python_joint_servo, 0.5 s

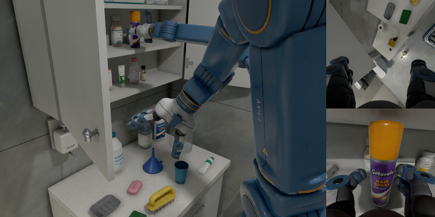R joints 7 49 19 44 77 -14 -20, 826 -281 1594, 99 -13 -7, -13 -99 0, 55, tips 0 -39 116, 15 38 117, -15 38 117. L joints -43 3 -5 139 -64 57 109, 355 124 1389, 50 31 -81, -69 -42 -59, 115, tips 0 72 116, 15 -71 117, -15 -71 117. Torso joints 469. Camera 6 542 1704, 57 -72 -40, -78 -63 3
right.servo_j([0.128, 0.855, 0.330, 0.762, 1.341, -0.245, -0.357])
right.gripper.move(0.055)
right.move_thumb(0.000, -0.039, 0.116)
right.move_index(0.015, 0.038, 0.117)
right.move_middle(-0.015, 0.038, 0.117)
left.servo_j([-0.753, 0.049, -0.093, 2.420, -1.113, 0.997, 1.910])
left.gripper.move(0.115)
left.move_thumb(0.000, 0.072, 0.116)
left.move_index(0.015, -0.071, 0.117)
left.move_middle(-0.015, -0.071, 0.117)
torso.move(0.469)

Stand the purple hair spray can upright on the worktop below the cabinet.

right.servo_j([0.125, 0.883, 0.341, 0.710, 1.420, -0.245, -0.454])
right.gripper.move(0.029)
right.move_thumb(0.000, -0.028, 0.114)
right.move_index(0.015, 0.029, 0.116)
right.move_middle(-0.015, 0.029, 0.116)
left.servo_j([-0.752, 0.050, -0.093, 2.420, -1.113, 0.997, 1.909])
